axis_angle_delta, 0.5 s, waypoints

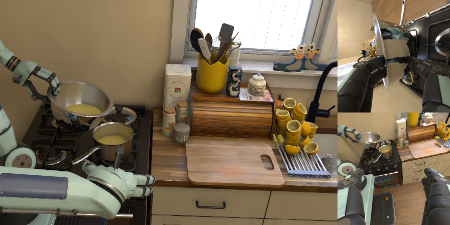R 442 -37 382, 2 85 -53, 97 -16 -21, 152, tips 0 -92 177, 15 90 178, -15 90 178. L 119 574 288, 81 -9 -58, -58 5 -81, 30, tips 0 46 178, 15 -6 170, -15 -6 169. Camera 526 -840 1060, 4 86 -51, 100 -1 6

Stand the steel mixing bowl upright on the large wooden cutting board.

right position: 0.0 -0.1 0.0; rotation: 0.36 -0.48 -0.80 0.1
left position: 19.5 -1.7 -1.2; rotation: -0.07 -0.99 -0.14 14.4; gripper: 1.4; thumb: 0.0 -1.8 -0.2; index: 0.1 1.0 -0.7; middle: -0.1 1.1 -0.8
